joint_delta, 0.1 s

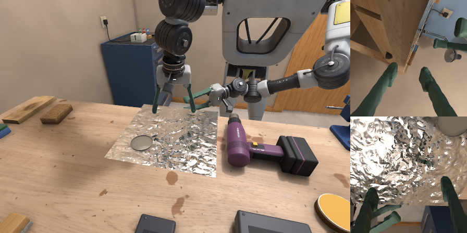R joints 130 32 -124 88 -73 21 -51, 551 -336 68, -20 -5 -98, 24 -97 0, 124. L joints 73 -8 -122 81 47 -31 -27, 422 -306 13, 54 -83 -14, 25 0 97, 45. Torso joints 473. Camera 1065 -214 391, -81 -19 -56, -22 98 -1

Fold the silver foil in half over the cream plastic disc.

R498499499499501499500500 L496483516453472509529499 T501
